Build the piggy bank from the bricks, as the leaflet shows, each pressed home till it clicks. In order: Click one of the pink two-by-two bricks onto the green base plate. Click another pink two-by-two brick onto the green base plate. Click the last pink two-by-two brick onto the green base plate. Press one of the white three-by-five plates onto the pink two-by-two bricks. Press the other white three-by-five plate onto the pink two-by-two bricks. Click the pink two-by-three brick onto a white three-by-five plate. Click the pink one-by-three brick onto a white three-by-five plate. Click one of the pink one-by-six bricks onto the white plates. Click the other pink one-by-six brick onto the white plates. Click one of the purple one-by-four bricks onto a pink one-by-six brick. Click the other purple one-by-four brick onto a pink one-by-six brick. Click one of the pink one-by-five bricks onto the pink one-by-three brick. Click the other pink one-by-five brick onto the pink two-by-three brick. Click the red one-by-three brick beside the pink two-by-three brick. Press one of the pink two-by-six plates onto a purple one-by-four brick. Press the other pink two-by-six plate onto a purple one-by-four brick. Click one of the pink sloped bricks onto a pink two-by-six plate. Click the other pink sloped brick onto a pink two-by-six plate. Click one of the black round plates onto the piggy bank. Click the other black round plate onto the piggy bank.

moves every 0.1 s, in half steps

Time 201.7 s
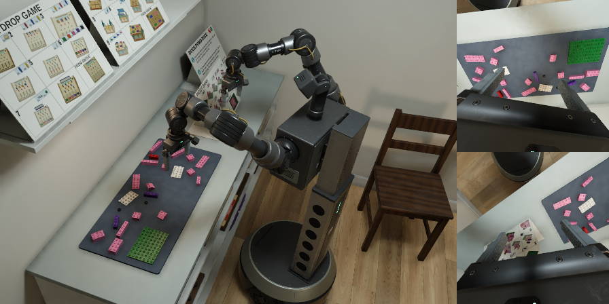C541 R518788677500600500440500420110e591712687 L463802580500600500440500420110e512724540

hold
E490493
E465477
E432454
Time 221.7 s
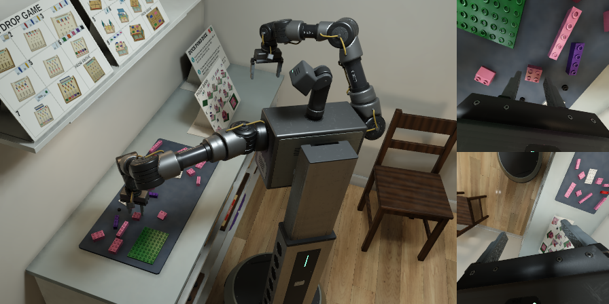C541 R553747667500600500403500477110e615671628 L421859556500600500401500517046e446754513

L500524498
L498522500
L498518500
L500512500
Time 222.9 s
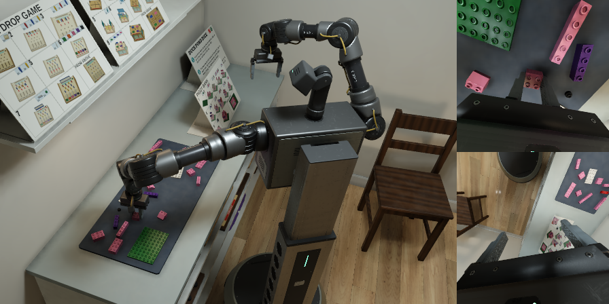C541 R553747667500600500403500477110e615671628 L421865556500600500402500517031e444755516

hold
hold
L500488500
L502476498
L504462492
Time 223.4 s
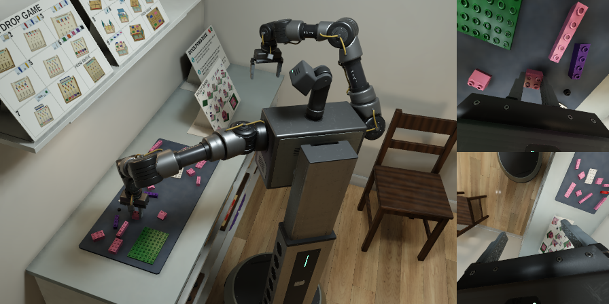C541 R553747667500600500403500477110e615671628 L421862556500600500401500517031e445754515

L509458482500502500500
L513470468e525492461
L520486455500504500500e530500455
L526496439500506500500
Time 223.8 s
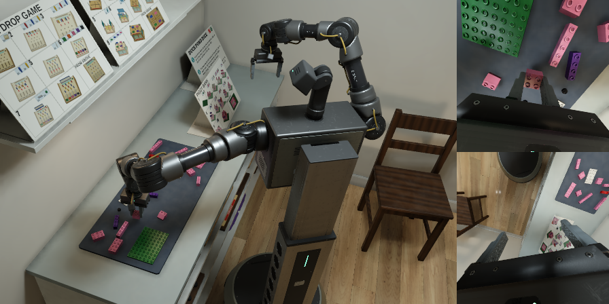C541 R553747667500600500403500477110e615671628 L423856550500600500402500519031e449753507

L531498425500506500500
L535498413500506500500
L539500405500508500500e562484432
L542500401500508500500e566486436
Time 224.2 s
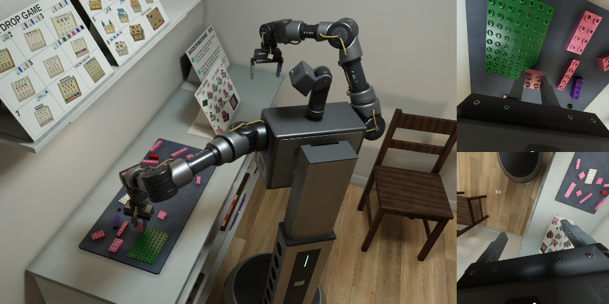C541 R553747667500600500403500477110e615671628 L430856533500600500403500524031e460750495

L541500403500508500500e568484440
L537498411500506500500e562486452
L531500425500506500500
L526504439
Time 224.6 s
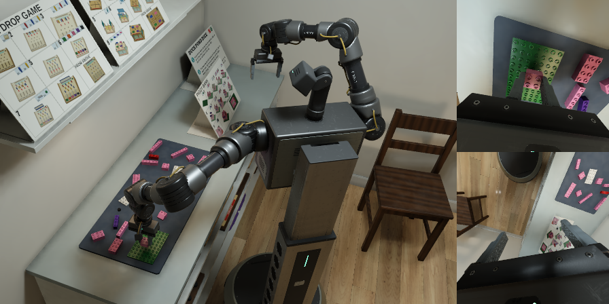C541 R553747667500600500403500477110e615672628 L438856514500600500404500529031e473747484

L520508455500504500500
L511518472
L507524484
L502520494
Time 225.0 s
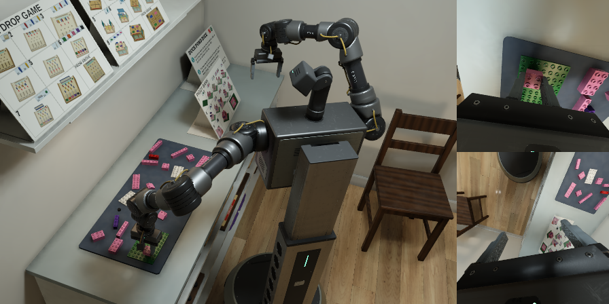C541 R553747667500600500403500477110e615672628 L441860507500600500405500530031e477748481

L500514498
hold
hold
hold
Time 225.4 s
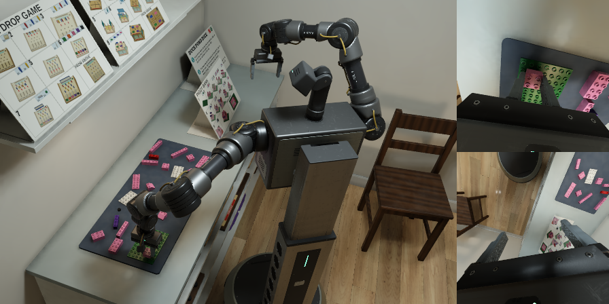C541 R553747667500600500403500477110e615672628 L441861507500600500405500530031e477749481

L500500500
hold
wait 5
L502502502
hold
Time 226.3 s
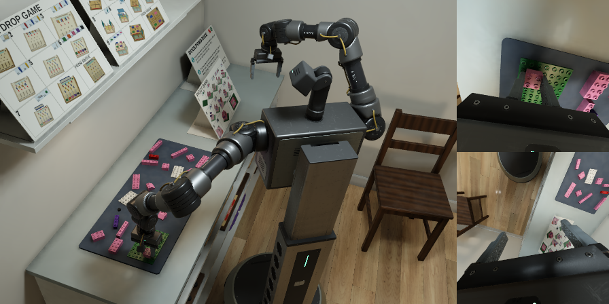C541 R553747667500600500403500477110e615672628 L441862507500600500405500530031e477749482

L500502502500502500500
L500502500
hold
L500504500
